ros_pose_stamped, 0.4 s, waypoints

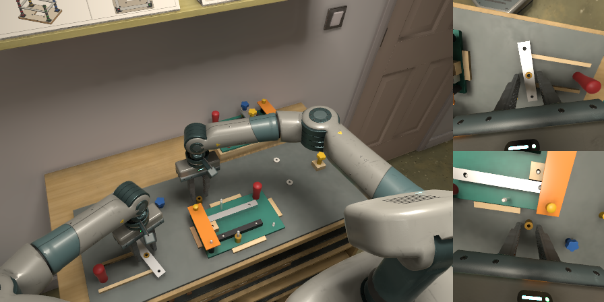R 644 85 61, 0 0 -100, 0 100 0, 35. L 515 304 54, 0 0 -100, -31 95 0, 41. Base. Camera -33 321 1014, 62 -30 -72, -41 -91 3
right_pose: {position: {x: 0.6440, y: 0.0851, z: 0.0613}, orientation: {x: 0.001, y: 1.000, z: -0.001, w: 0.000}}
right_gripper: {position: 0.0349}
left_pose: {position: {x: 0.5151, y: 0.3040, z: 0.0545}, orientation: {x: -0.155, y: 0.988, z: 0.000, w: 0.001}}
left_gripper: {position: 0.0411}
base: {forward: 0.0000, left: 0.0000, turn_left: 0.000}

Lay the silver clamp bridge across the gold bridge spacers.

right_pose: {position: {x: 0.6435, y: 0.0854, z: 0.0337}, orientation: {x: 0.001, y: 1.000, z: 0.000, w: 0.000}}
base: {forward: 0.0001, left: -0.0001, turn_left: 0.000}
